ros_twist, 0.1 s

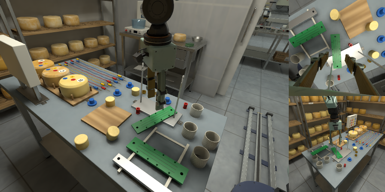R 763 265 140, -2 -10 -100, 83 -56 4, 76. Base. Camera 529 717 496, 45 -70 -56, -82 -57 6

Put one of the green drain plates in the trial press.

twist: {linear: {x: -0.019, y: -0.013, z: -0.177}, angular: {x: -0.08, y: 0.01, z: 0.62}}
gripper: {position: 0.076}
cmd_vel: {linear: {x: 0.000, y: 0.000}, angular: {z: 0.00}}
